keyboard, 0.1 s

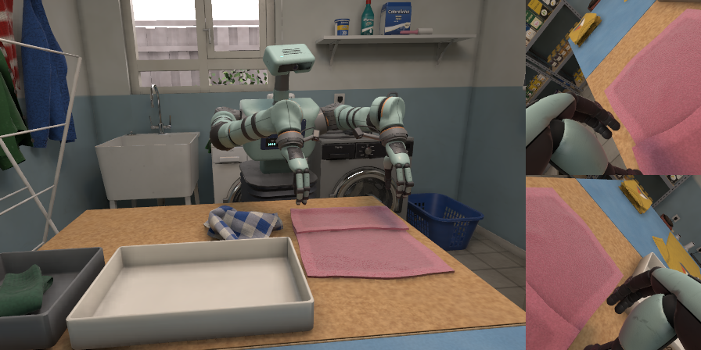R 81 242 731, -1 100 4, 12 4 -99, 48, tips 13 9 104, 18 70 105, 3 70 106. L 316 242 758, -1 100 4, -11 -4 99, 47, tips 13 -9 104, 18 -70 105, 3 -70 105. Base. Camera 1161, -1 25 97, 100 2 0

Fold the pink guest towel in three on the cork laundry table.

R> w1 L> x1
